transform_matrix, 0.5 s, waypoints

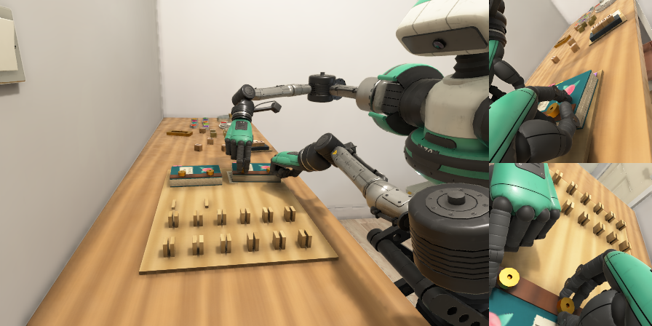R 529 -224 49, 2 5 -100, 16 99 5, 10, tips 13 34 123, 22 61 125, 4 58 124, -11 43 56, -22 42 51. L 422 -181 16, 17 -33 -93, -44 82 -37, 0, tips 33 -78 95, 29 -110 121, 5 -40 64, -10 -37 58, -22 -38 54. Base. Camera 626 559 330, -12 -94 -32, -99 11 3
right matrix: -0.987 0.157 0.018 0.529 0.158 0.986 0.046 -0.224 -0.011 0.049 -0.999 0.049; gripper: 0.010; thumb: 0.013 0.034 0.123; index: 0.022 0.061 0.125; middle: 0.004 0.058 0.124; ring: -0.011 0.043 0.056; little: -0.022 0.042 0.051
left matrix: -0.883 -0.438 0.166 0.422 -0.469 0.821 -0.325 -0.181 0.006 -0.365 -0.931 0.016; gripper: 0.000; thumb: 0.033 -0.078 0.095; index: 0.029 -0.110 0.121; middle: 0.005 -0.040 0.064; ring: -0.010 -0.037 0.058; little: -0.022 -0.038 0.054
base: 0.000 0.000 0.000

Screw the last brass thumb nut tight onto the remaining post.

right matrix: -0.937 0.348 0.027 0.530 0.349 0.936 0.042 -0.225 -0.010 0.048 -0.999 0.049; gripper: 0.000; thumb: 0.023 0.069 0.105; index: 0.020 0.039 0.116; middle: 0.006 0.044 0.117; ring: -0.010 0.043 0.056; little: -0.021 0.042 0.051
left matrix: -0.883 -0.442 0.157 0.422 -0.469 0.830 -0.302 -0.181 0.003 -0.340 -0.940 0.009; thumb: 0.034 -0.078 0.095; index: 0.028 -0.099 0.125; ring: -0.010 -0.038 0.058; little: -0.022 -0.037 0.055
